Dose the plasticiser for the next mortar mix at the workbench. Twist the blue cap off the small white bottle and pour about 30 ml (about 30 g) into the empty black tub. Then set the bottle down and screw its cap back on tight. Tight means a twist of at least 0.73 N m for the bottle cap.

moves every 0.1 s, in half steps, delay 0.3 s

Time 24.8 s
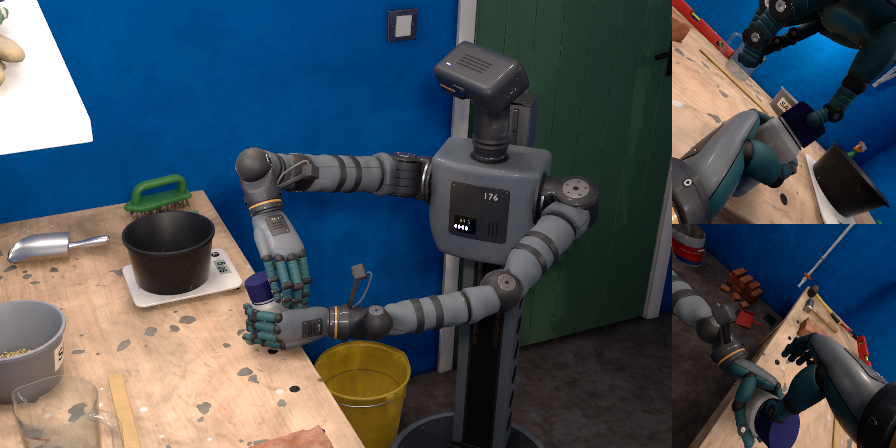C527 R480709596500600499545499411073t513501622i521589625m504589625r488590621l473592608e481690674 L463728609419505559559511580017t519472621i520432623m504449622r488437622l473412609e579729623

R468492514499550502500t511507504 L505496504
R491496506499566502500t513508504 Lm502509496l501502500
R503498502500578500500e494488525
R503500502500588500500t504503501
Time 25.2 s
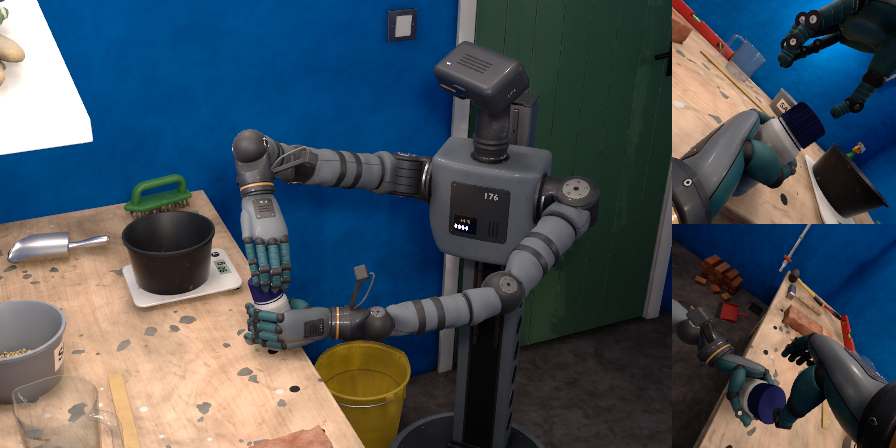C527 R473703598500600500527500404078t502496620i521589625m504589625r488590621l473592608e481686676 L464728609419504558558511580016t518472621i521433623m503449622r488437622l473412609e579730623

R503498502498592499500
R504498501498592499500
R502498501500592500500
R502500501500594500500
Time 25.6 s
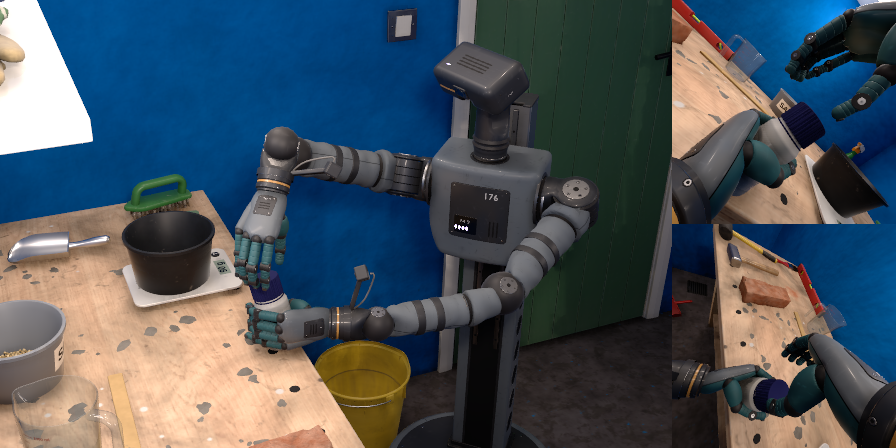C527 R471703599499600500461500408070t514504624i521589625m504589625r488590621l473592608e479684682 L464728609419503558558512580016t518472621i521433623m503449622r488437622l473414609e580730623

R502500501500594500500e551476438
R500500503500590500500
R502498504499578502500
R503500502499562502500
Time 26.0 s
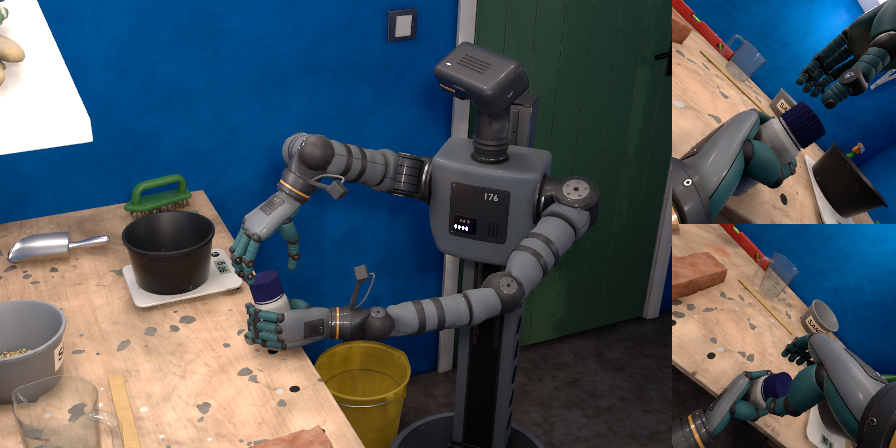C527 R471703599500600500410500456070t515504624i521589625m504589625r488590621l473592608e485679675 L464728609419503558558512580016t518473621i521433623m503449622r488437622l473414609e579730623

R503500502500536500500
hold
hold
hold
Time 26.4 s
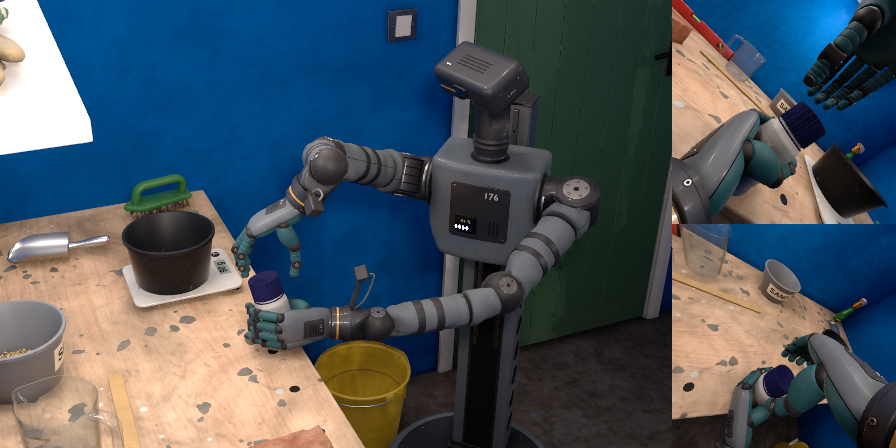C527 R471703599499600500400499509070t515504624i521589625m504589625r488590621l473592608e496676662 L464728609419503558558512580016t518473621i521433623m503449622r488437622l473414609e579730623

hold
hold
hold
hold
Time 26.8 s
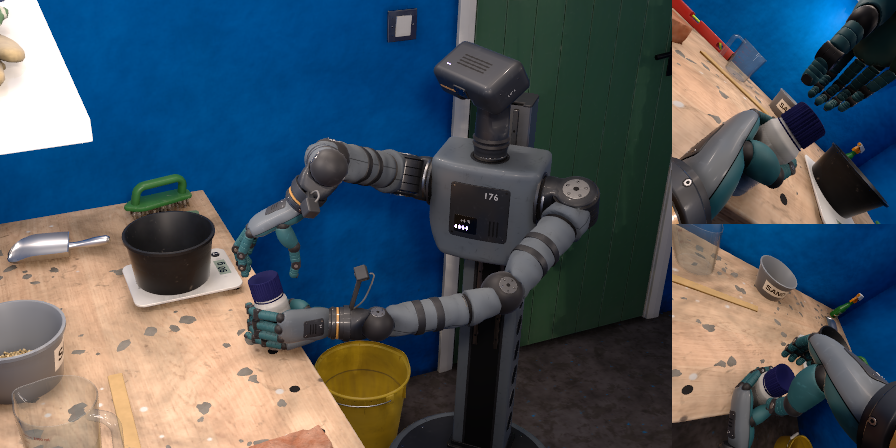C527 R471703599500600500401500511070t515504624i521589625m504589625r488590621l473592608e498677661 L464728609419503558558512580016t517473621i521433623m503449622r488437622l473414609e579730623

hold
hold
Le497490498
hold
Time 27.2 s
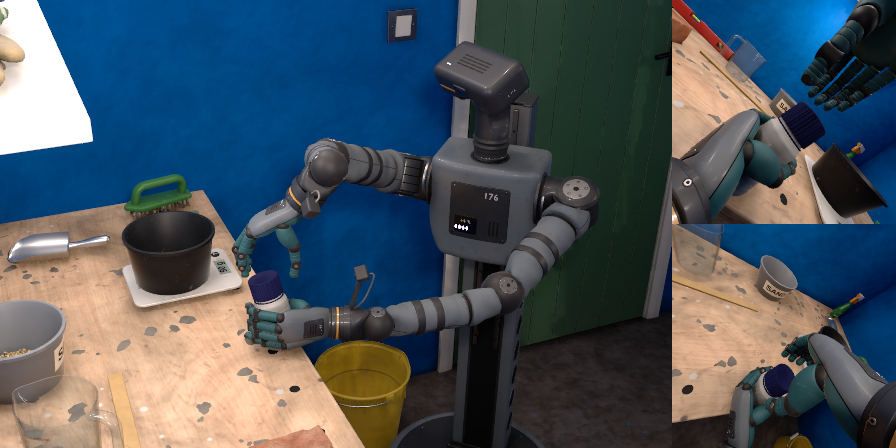C527 R471703599500600500401500510070t515504624i521589625m504589625r488590621l473592608e498677661 L464728609419503558558512580016t517473621i521433623m503449622r488437622l473414609e579730623

R504498501 Le496484495
Li500515497m502510495l500501500
Le495482496
hold
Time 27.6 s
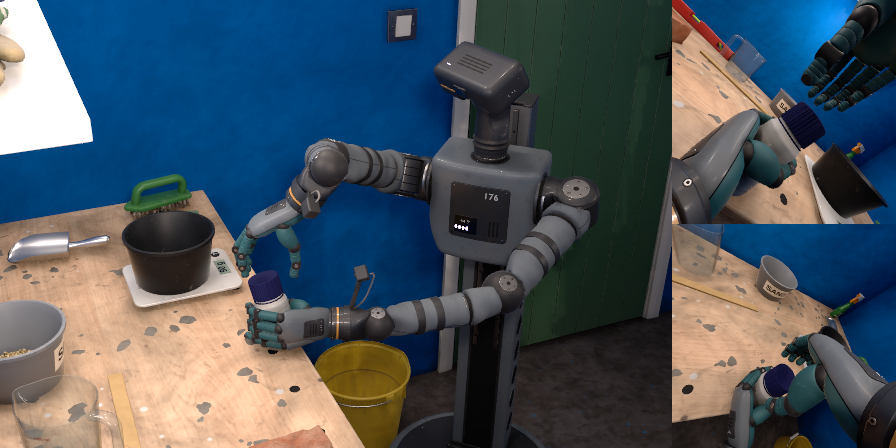C527 R471703599500600500401500510070t515504624i521589625m504589625r488590621l473592608e498677661 L464728609419503558558512580016t517473621i521433623m503449622r488437622l473414609e580729623

Le495482496
hold
R505500504 Le496482499
hold
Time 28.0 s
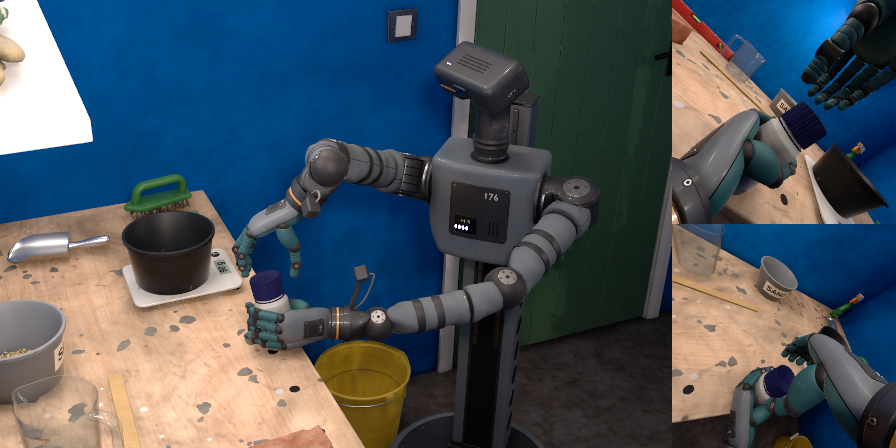C527 R471703599500600500401500510070t515504624i521589625m504589625r488590621l473592608e498676661 L464728609419503558558512580017t517473621i522434623m506449622r488437622l473414609e580726621

Le493478500
hold
Le492478501
Le492474501
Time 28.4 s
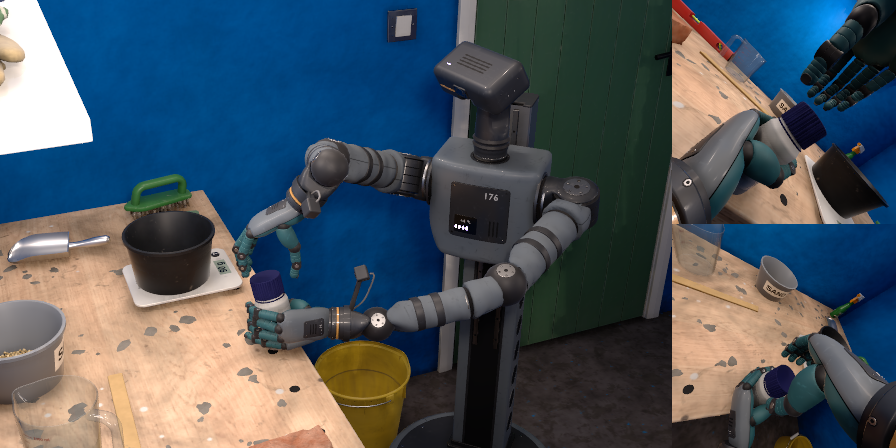C527 R471703599500600500401500510070t515504624i521589625m504589625r488590621l473592608e498676661 L464728609419503558558512580017t517473621i522434623m506449622r488437622l473414609e580723620

Le490474503
Le489476505
Ll501502500e491476506
Le490476507
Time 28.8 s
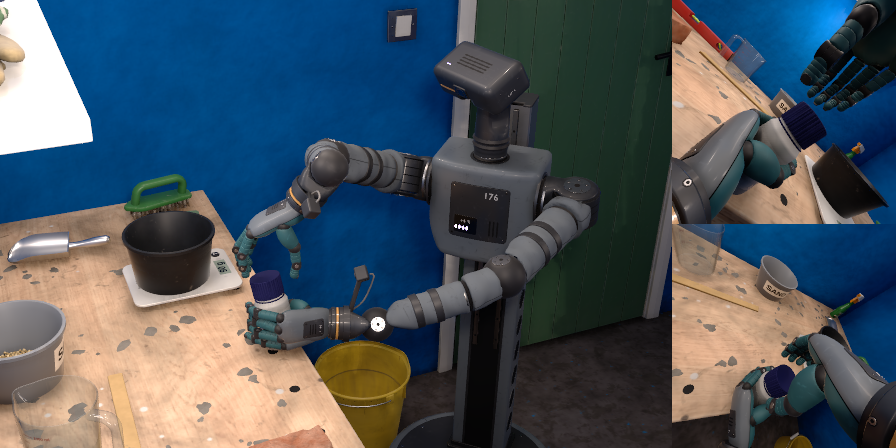C527 R471703599500600500401500510070t515504624i521589625m504589625r488590621l473592608e498677661 L464728609419503558558512580017t517473621i522434623m506449622r488437622l473414609e579719620

R505494504 L505496504500496500500
R508488503 L504496501500492503500
R510484503500502500500 L505496496502486504500
R510484503 L502492497501478506500e514544498
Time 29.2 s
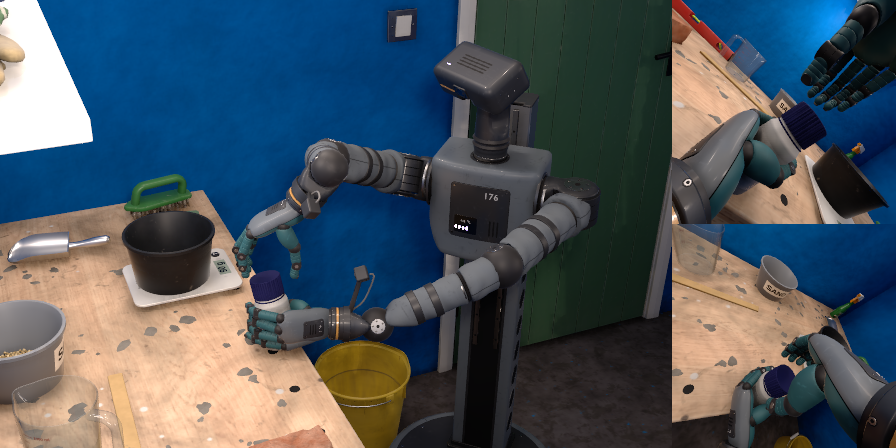C527 R471703599500600500401500510070t515504624i521589625m504589625r488590621l473592608e498677661 L464728609419503558558512581017t517473621i522434623m506449622r488437622l474415609e577713620

R509488504 L502490494501476506500e512556504
L502492494500476507500e502546511
L502492494500474507500e492530514
R503500502 L500496493500474507500t502461483l500502500
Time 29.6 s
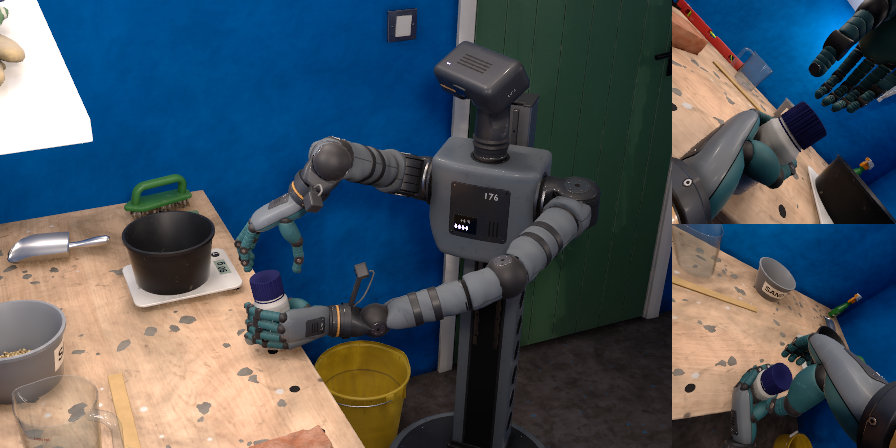C527 R472700599500600500401500511070t515504624i521589625m504589625r488590621l473592608e500675660 L463727607412499547547513588017t517473621i522434623m506449622r488437622l474415609e580718619

L500500493501474506500
L500500493501474506500
L499500494501478506500
L502500494501482506500
